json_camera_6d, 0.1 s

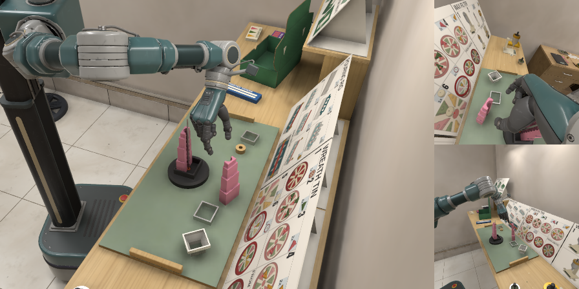R 4 -5 1015, 23 84 50, -62 52 -59, 38, tips 15 10 124, 15 83 125, 6 44 74, -10 40 66, -21 39 60. Base. Camera 891, 3 -73 -68
{"arm": {"position": [0.004, -0.005, 1.015], "rotation": [0.750, 0.173, -0.639, -0.620, 0.521, -0.587], "gripper": 0.038, "thumb": [0.015, 0.010, 0.124], "index": [0.015, 0.083, 0.125], "middle": [0.006, 0.044, 0.074], "ring": [-0.010, 0.040, 0.066], "little": [-0.021, 0.039, 0.060]}, "base": [0.000, 0.000, 0.000]}

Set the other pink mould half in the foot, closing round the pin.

{"arm": {"position": [0.025, 0.015, 1.014], "rotation": [0.681, 0.147, -0.717, -0.682, 0.485, -0.547], "gripper": 0.038, "thumb": [0.014, 0.011, 0.124], "index": [0.016, 0.084, 0.125], "middle": [0.006, 0.044, 0.074], "ring": [-0.010, 0.040, 0.065], "little": [-0.021, 0.039, 0.060]}, "base": [0.000, 0.000, 0.000]}
